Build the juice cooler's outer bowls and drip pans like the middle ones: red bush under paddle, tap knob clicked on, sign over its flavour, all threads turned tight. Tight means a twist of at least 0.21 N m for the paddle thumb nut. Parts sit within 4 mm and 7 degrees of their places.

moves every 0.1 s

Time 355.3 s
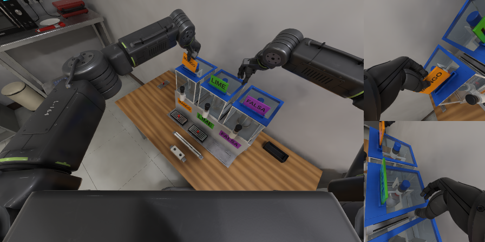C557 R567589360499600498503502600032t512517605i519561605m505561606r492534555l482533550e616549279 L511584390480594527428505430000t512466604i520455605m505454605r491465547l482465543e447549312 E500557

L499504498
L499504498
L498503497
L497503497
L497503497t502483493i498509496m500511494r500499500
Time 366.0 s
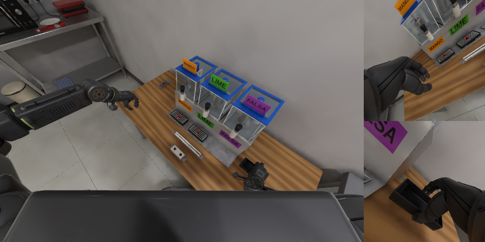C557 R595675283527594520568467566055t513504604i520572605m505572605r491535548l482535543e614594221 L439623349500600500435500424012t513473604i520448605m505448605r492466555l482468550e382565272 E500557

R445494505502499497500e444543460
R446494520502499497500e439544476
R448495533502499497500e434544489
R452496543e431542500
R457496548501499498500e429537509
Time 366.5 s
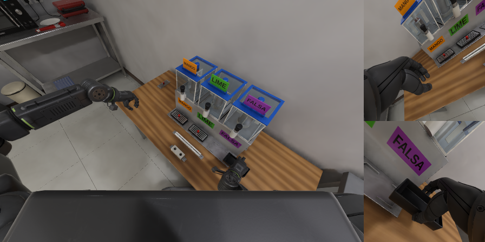C557 R573673292531593521565463566055t513504604i520572605m505572605r491535548l482535543e588613210 L439623350500600500435500424012t513473604i520448605m505448605r492466555l482468550e383565273 E500557

R463498549501498499500e433530515
R470501546501498499500e442523521
R478506539
R485509530
R491512519
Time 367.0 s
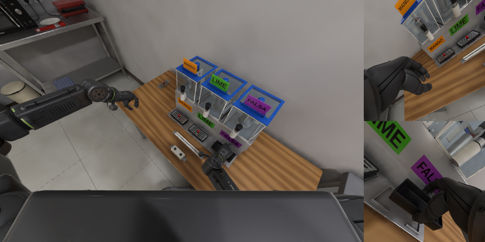C557 R561674310533592522564462567055t513504604i520572605m505572605r491535548l482535543e566623218 L440623349500600500435500424012t513473604i520448605m505448605r492466555l482468550e383565272 E500557

R496513509
R499510503501500500500
hold
hold
hold
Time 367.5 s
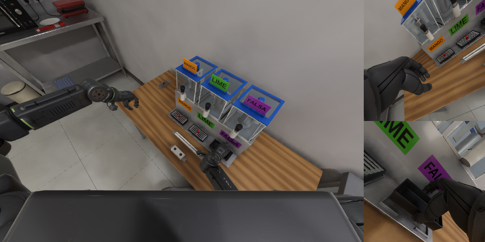C557 R560678313533592523564461566055t513504604i520572605m505572605r491535548l482535543e564624222 L439623349500600500435500424012t513473604i520448605m505448605r492466555l482468550e383565272 E500557

R501503499499499501500
R502505498499499502500
R502506498
R501506498
R501507499
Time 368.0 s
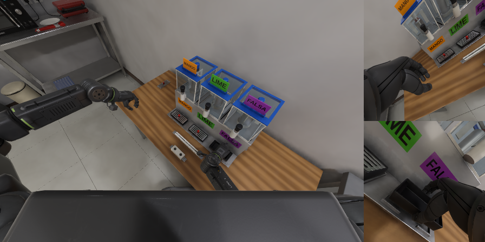C557 R560680312531593522564463567055t513504604i520572605m505572605r491535548l482535543e564624222 L439623349500600500435500424012t513473604i520448605m505448605r492466555l482468550e383565272 E500557

R500509499
R499507501
R498504501500500501500
R498503500502500503500
R500504498504500505500
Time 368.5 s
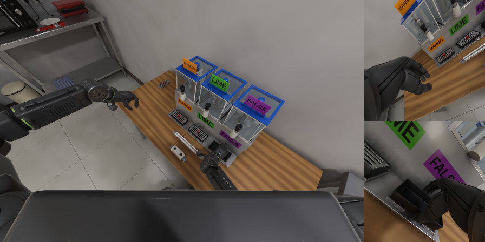C557 R559683313529593523564463567055t512505604i520573605m505573605r491535548l482535543e563624223 L439623349500600500435500424012t513473604i520448605m505448605r492466555l482468550e383565272 E500557

R500504497503500505500
R500503497500500505500t502512500i499494500r500501499
R501504498495500507500
R503505500492500510500
R503504500493500508500
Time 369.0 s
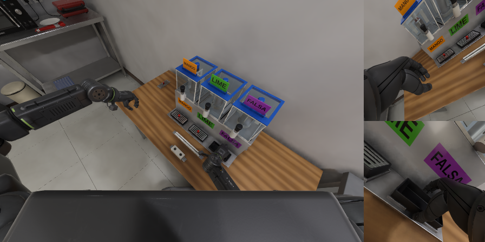C557 R560685312519596519568473568056t513506605i519574605m505574605r491536547l482535543e565624222 L439623349500600500435500424012t513473604i520448605m505448605r492466555l482468550e383565272 E500557

R502502500496500505500
R501501499
hold
hold
Rt501505500i500496500m500495500 L501488499
R500500498t500501500i500500501m500500501 L501477499
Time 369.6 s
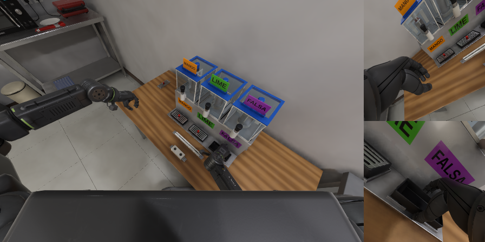C557 R560685313517597517569476569056t513506605i519574605m505574605r491536547l482535543e565624222 L440623349500600500435500424012t513473604i520448605m505448605r492466555l482468550e383564272 E500557

Rt500499500i500501500m500501500 L501469499
R501498498t500498500i500501500m500501500 L501469499
R501494499t500497500i500502500m500502500 L500478499
R501489499t500497500i500502500m500502500
R500482499m500502500 L501496499
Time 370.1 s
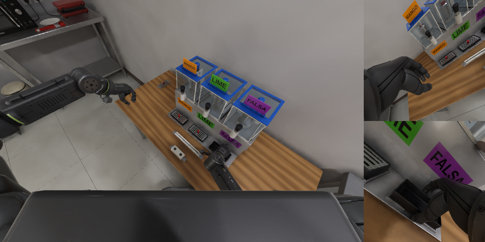C557 R560683312517597517569476569062t513503605i520578606m505577606r491536547l482535543e566624221 L439612349500600500435500424012t513473604i520448605m505448605r492466555l482468550e382561272 E500557

R499477499t500498500r500498502l500499503
R494473499r500498505 L501499499
R487473499r500498505l501498503e497500499
R476477497r500500502l501499503
R467481495r500500502l500499503
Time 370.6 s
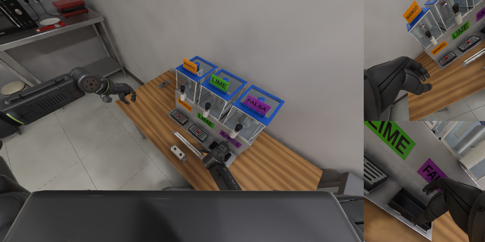C557 R556673312517597517569476569065t513501605i520578606m505578606r492534552l482533547e565624220 L439612349500600500435500424012t513473604i520448605m505448605r492466555l482468550e382561272 E500557

R459485489l500500502
R458486483r500500502e462498485
R467487474r500500502l501500501e459493471
R481486467e469488463
R502485460r500500502l500500501
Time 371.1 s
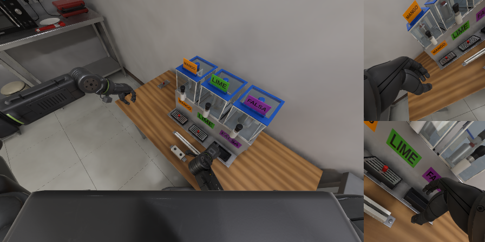C557 R540666304517597517569476569065t513501605i520578606m505578606r492534554l482533549e551622212 L439612349500600500435500424012t513473604i520448605m505448605r492466555l482468550e382561271 E500557

R519484458r500500501
R533486459
R537488464
R535490470
R529492476
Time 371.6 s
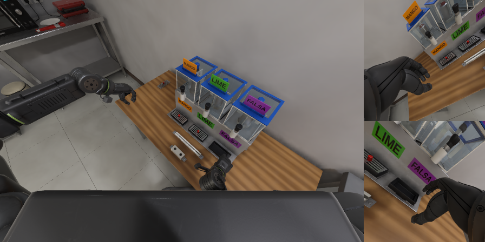C557 R551661288516597517569476569065t513501605i520578606m505578606r492534555l482533550e559614195 L439612350500600500435500424012t513473604i520448605m505448605r492466555l482468550e382561272 E500557

R519495485
hold
hold
hold
hold
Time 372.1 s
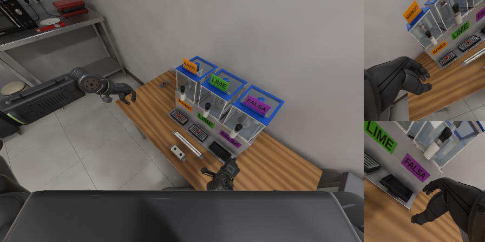C557 R556659284517597517569476569065t513501605i520578606m505578606r492534555l482533550e563611191 L439612350500600500435500424012t513473604i520448605m505448605r492466555l482468550e382561272 E500557

hold
R501500499 L502498498
R502501498
hold
hold
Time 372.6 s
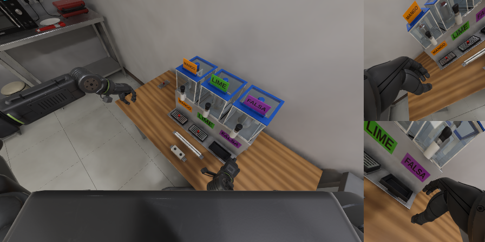C557 R556660284517597517569476569065t513501605i520578606m505578606r492534555l482533550e563611191 L440612349500600500435500424012t513473604i520448605m505448605r492466555l482468550e382561272 E500557

hold
hold
B503502501
B509507503
B516512505
B522517507
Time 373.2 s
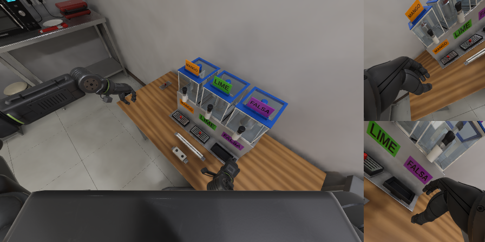C557 R556660285517597517569476568065t513501605i520578606m505578606r492534555l482533550e563611191 L439611350500600500435500424012t513473604i520448605m505448605r492466555l482468550e382561272 E500557

L498502503 B528521509
B534526511
B539530512
B544534514
B548537516
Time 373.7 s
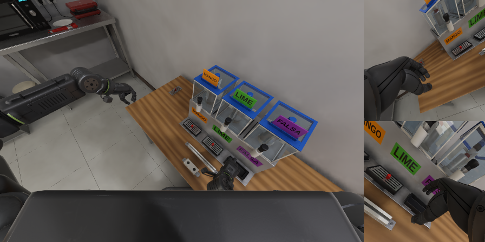C557 R556660284517597517569476569065t513501605i520578606m505578606r492534555l482533550e565611189 L440612350500600500435500424012t513473604i520448605m505448605r492466555l482468550e384561271 E500557

B552540517
B555542517
B557544518
B558545519
B559546520
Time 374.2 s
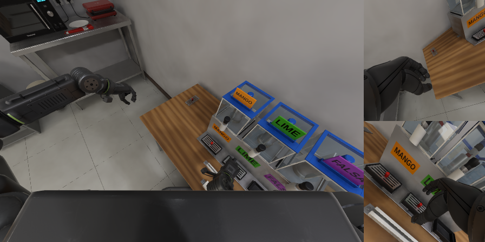C557 R556660284517597517569476569065t513501605i520578606m505578606r492534555l482533550e565611187 L440612350500600500435500424012t513473604i520448605m505448605r492466555l482468550e384561270 E500557

R500499499 B560547519
B559546519
B558545518
B555543518
B553541517
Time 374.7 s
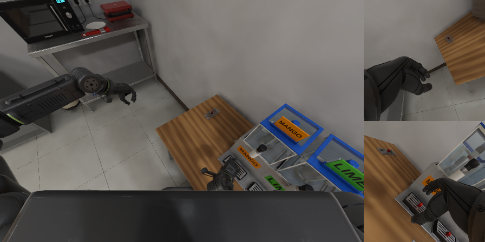C557 R556660284517597517569476569065t513501605i520578606m505578606r492534555l482533550e565611187 L440612349500600500435500424012t513473604i520448605m505448605r492466555l482468550e385561269 E500557

B549538516
B545535515
B541531513
B536527511
B530522510
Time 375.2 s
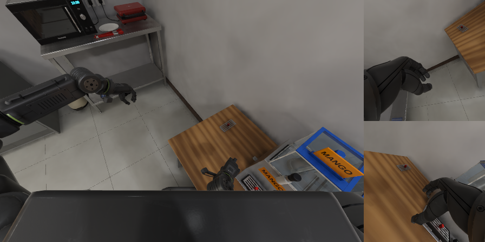C557 R557660284517597517569476569065t513501605i520578606m505578606r492534555l482533550e565611188 L440612349500600500435500424012t513473604i520448605m505448605r492466555l482468550e384561270 E500557

B524518508
B518513506
B511509503
hold
hold
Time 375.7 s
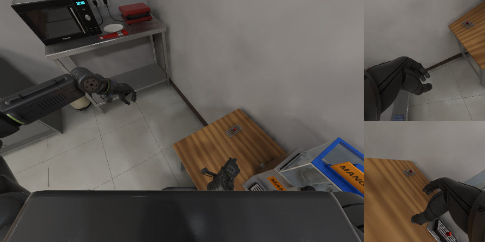C557 R557659284517597517569476569065t513501605i520578606m505578606r492534555l482533550e564611190 L440612349500600500435500424012t513473604i520448605m505448605r492466555l482468550e382561271 E500557

hold
hold
hold
hold
hold
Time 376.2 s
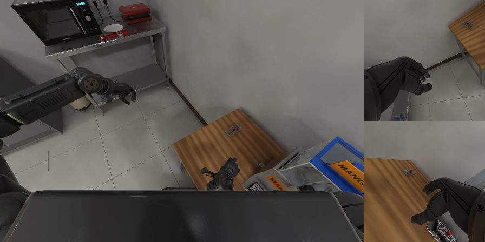C557 R556660284517597517569476569065t513501605i520578606m505578606r492534555l482533550e563611191 L440612350500600500435500424012t513473604i520448605m505448605r492466555l482468550e382561272 E500557

hold
hold
E492500
E470497
E438494
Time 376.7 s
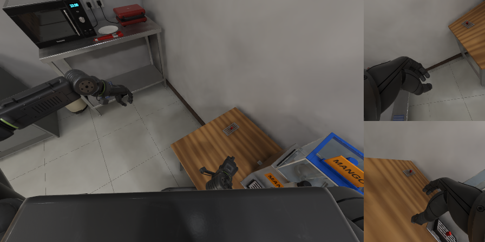C557 R553660287516597518565476572065t513501605i520578606m505578606r492534555l482533550e565611195 L433612346500600500440500420012t513473604i520448605m505448605r492466555l482468550e380561265 E497557

E404490
E376488
E360486
E358486
E371487
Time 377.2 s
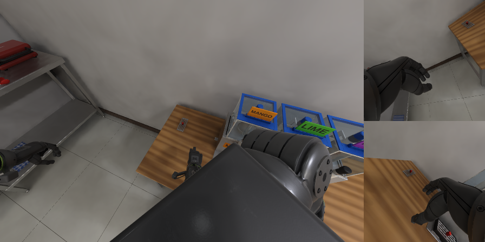C553 R509661306502597524508476597065t513501605i520578606m505578606r492534555l482533550e575612240 L378613280500600500500500400012t513473604i520448605m505448605r492466555l482468550e384563184 E460553

E398490
E434494
hold
hold
hold
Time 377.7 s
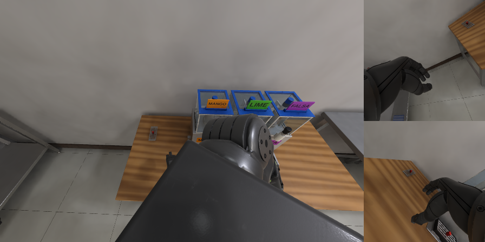C552 R487661305495597524480476595065t513501605i520578606m505578606r492534555l482533550e569613260 L369614242500600500529500404012t513473604i520448605m505448605r492466555l482468550e403563152 E443552

hold
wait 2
R493499507499498500500t500501500i500499500m500499500
R483499515498496500500t500507500i500494500m500493500
R472499524498494499500t500512500i500489500m500488500
R465499529497492499500t500511500i500489500m500488500
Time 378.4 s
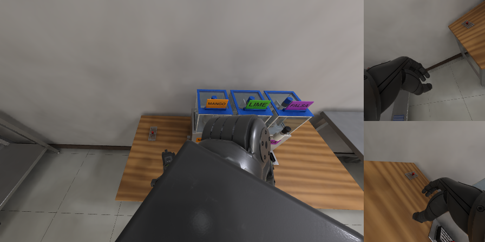C552 R480661310495598521475478594048t513509605i520570606m505569606r492534555l482533550e565616264 L369614242500600500530500404012t513473604i520448605m505448605r492466555l482468550e403563151 E443552

R458499534496490499500t500511500i500489500m500488500e466522536
R454498538496489499500t500510500i500488500m500489500e462520543
R451498540496489499500t500509500i500494500m500494500e458518546
R451497540496489499500t500503500i500495500m500496500e456513545
R452498541496489499500t500499500i500498500e456509544
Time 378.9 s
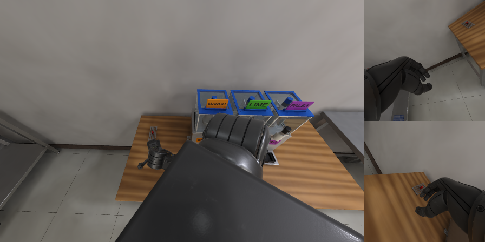C552 R459661326494599514459484590024t513520605i520558606m505557606r492534555l482533550e548625281 L369614242500600500530500404012t513473604i520448605m505448605r492466555l482468550e403563151 E443552

R454499541495489499500t500504499i500495499m500496499r500500499l500500499e458504544
R461502543496489498500t500502500i500499500m500499500r500501500l501500500
R470506546496489498500t500502500r500500501
R482512549496488498500m500501500r500500501
R492516552496488498500
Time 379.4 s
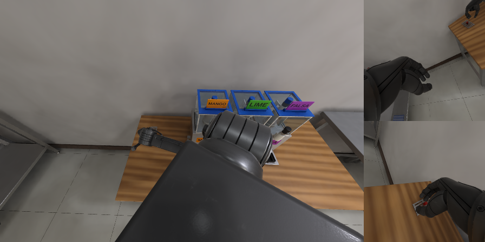C552 R445664345496600507444492582021t513522605i520556606m505556605r492534556l483533550e533624299 L369614242500600500530500404012t513473604i520448605m505448605r492466555l482468550e403563151 E443552

R501521554496488498500
R508524555496488498500
R511526551496489498500
R511526545497491498500
R509525535498494498500
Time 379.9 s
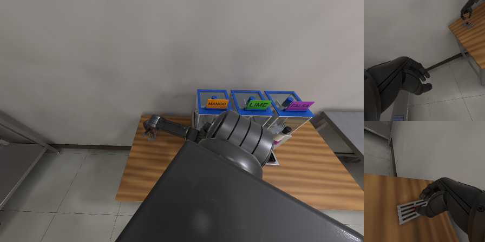C552 R447675367499600501431499572021t513522605i520556606m505556605r492534556l483533550e530617315 L369614241500600500530500404012t513473604i520448605m505448605r492466555l482468550e403563150 E443552

R507522525499496499500
R505518514500497499500
R504515506
R502509502
hold
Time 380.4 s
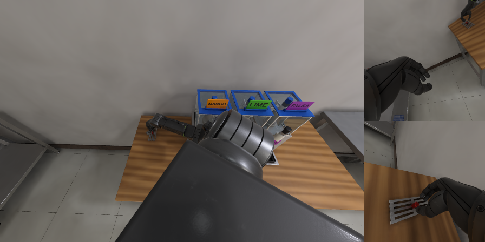C552 R448682372500600500429500570021t513522605i520556606m505556605r492534556l483533550e527615319 L369614241500600500529500404012t513473604i520448605m505448605r492466555l482468550e403563151 E443552

hold
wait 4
R500498499
hold
hold
hold
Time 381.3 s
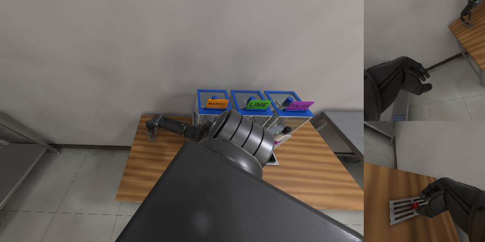C552 R448681372500600500429500570021t513522605i520556606m505556605r492534556l483533550e527615319 L369614241500600500529500404012t513473604i520448605m505448605r492466555l482468550e403563151 E443552

R501503499
R500508499
R500514499
R500517500t500503500i500496500m500497500
R501515500t500505500i500494500m500495500
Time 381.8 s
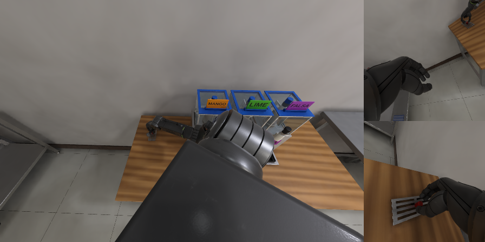C552 R448686372500600500429500570018t513524605i520554606m505554605r492534556l483533550e525616318 L369614241500600500530500404012t513473604i520448605m505448605r492466555l482468550e403563151 E443552

R501511500t500505500i500494500m500495500
Rt500505500i500494500m500495500
Rt500505500i500494500m500495500
Rt500499500i500493500m500495500
Rt500504499i500497499m500498499
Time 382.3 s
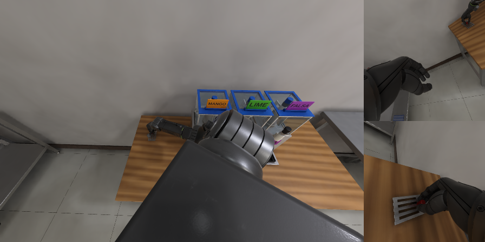C552 R448688372500600500429500570008t513526605i520546607m505548606r492534556l483533550e523616318 L369614241500600500530500404012t513473604i520448605m505448605r492466555l482468550e403563151 E443552

Rt501510496i499496497m500496497r500500498l500500499
R501500499t502517494i498495496m500495496l500500498
Rt501515495i499496497m500495497r500500497
Rt501513496i499495498l501500498
Rt501512496r500500498l501500498
Ri498493497m499493497r500500498
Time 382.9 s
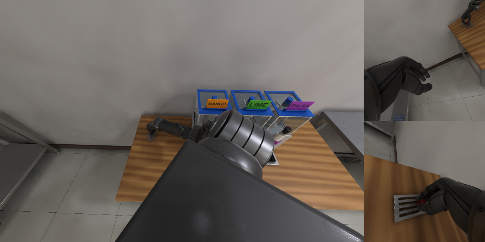C552 R448689372500600500429500570006t513530604i520547606m505549605r492534552l483533547e523616317 L369614241500600500529500404012t513473604i520448605m505448605r492466555l482468550e403563151 E443552

Rr500500498l500500498
R501498500
R501495500t501513496r500500498l500500498
R502491499r500500498
R505487495500502501500r500501498l500501498
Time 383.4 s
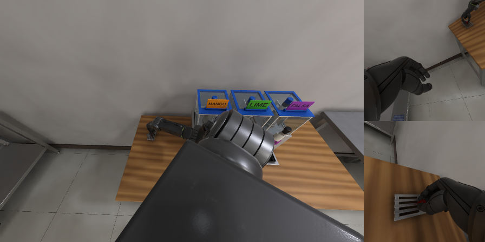C552 R448687371500600500429500570005t513530604i520546605m504549605r492533549l482533544e524616318 L369614241500600500529500404012t513473604i520448605m505448605r492466555l482468550e403563150 E443552

R511485490500505501500
R519484483500509501500
R526485476500513501500
R534488468500516502500t501513495m501492497r499501499l500501500
R540491462501519502500
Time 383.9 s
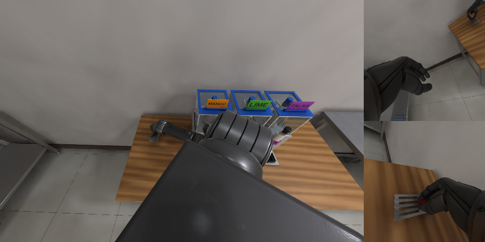C552 R458681362498600500441498581005t513530604i520546605m505549605r492535548l482534543e536620310 L369614241500600500529500404012t513473604i520448605m505448605r492466555l482468550e403563150 E443552

R544492459501521502500e538511451
R546493458502523502500e535508447
R546493458502523502500
R547494457502523502500
R546494457502523502500e528497446
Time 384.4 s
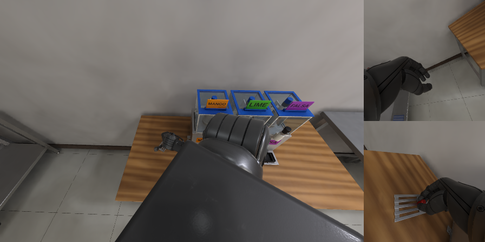C552 R477678345495600504471494596005t513530604i520546605m506549605r491535548l482535543e551623287 L369614242500600500529500404012t513473604i520448605m505448605r492466555l482468550e403563151 E443552

R547494457502523501500e529492454
R546494457502522501500e531487464
R546494457502522501500e532483470
R546494459502522501500e529481470
R546494461502523501500e524481464
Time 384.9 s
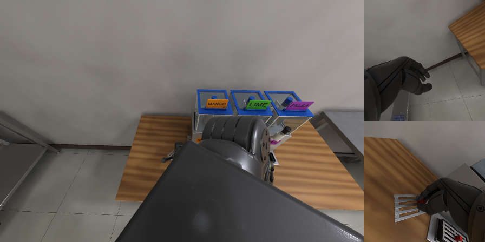C552 R497675327495599509505491599005t513530604i520546605m506549605r491535548l482535543e565617270 L369614242500600500529500404012t513473604i520448605m505448605r492466555l482468550e403563151 E443552

R547494466502523501500e519481459
R549494472502522501500
R551494480502522500500
R554495488502522500500
R555496494502523500500e511480474
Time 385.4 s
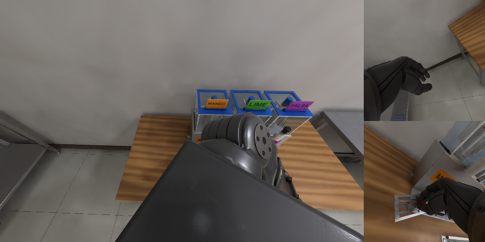C552 R518672318498599514537488592005t513530604i520546605m506549605r491535548l482535543e572608254 L369614242500600500529500404012t513473604i520448605m505448605r492466555l482468550e403563151 E443552

R556497498502523500500e510481479
R556497500503522500500i499494498m499491495r500501499l500501499e508483482
R557498501503522499500e507484483
R558498501503520499500
R559498501502518499500
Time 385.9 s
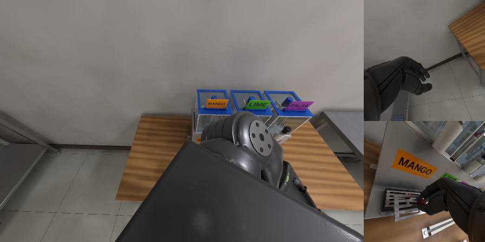C552 R543671318503598518565485575005t513530604i521546605m506549605r491536547l482536542e576600246 L369614242500600500529500404012t513473604i520448605m505448605r492466555l482468550e403563151 E443552

R560499501501513499500
R562499502501510499500e518475496
R564498502e522471500
R566498502e513474490
R567498502e498482477
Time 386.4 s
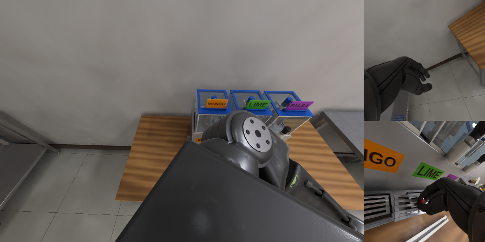C552 R570671318505598518572484567005t513530604i521546605m506549605r491536547l482536542e583589243 L369614242500600500529500404012t513473604i520448605m505448605r492466555l482468550e403563151 E443552

R568498501e487491472
R568498500e487496478
R568498500e492498487
R568498501e497499495
R567498502e502499503
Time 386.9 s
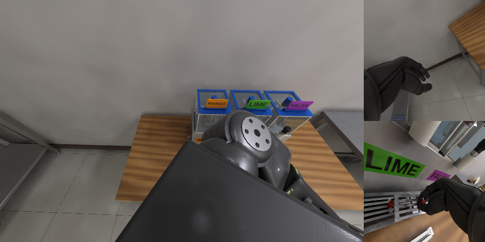C552 R600670319505598518572484567005t513530604i521546605m506549605r491536547l482536542e580586235 L369614242500600500529500404012t513473604i520448605m505448605r492466555l482468550e403563151 E443552

R566499505e507500510
R563500508e512500518
R556502511e515501523
R548504513
R535509513
